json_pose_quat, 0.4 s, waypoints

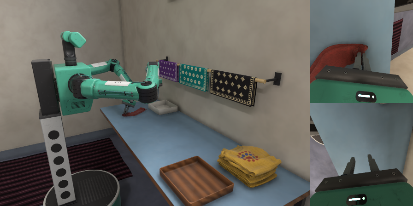R 544 -228 233, 1 1 -100, 100 1 1, 40. L 433 112 27, -35 18 -92, -81 44 39, 4. Base. Camera -67 -1464 637, 42 85 -31, 89 -45 -3
{"right": {"position": [0.544, -0.228, 0.233], "rotation": [0.002, -0.705, -0.709, -0.006], "gripper": 0.040}, "left": {"position": [0.433, 0.112, 0.027], "rotation": [0.108, 0.502, -0.841, -0.170], "gripper": 0.004}, "base": [0.000, 0.000, 0.000]}

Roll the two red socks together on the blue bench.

{"right": {"position": [0.544, -0.227, 0.234]}, "left": {"position": [0.437, 0.111, 0.041], "rotation": [0.131, 0.502, -0.829, -0.210], "gripper": 0.006}}
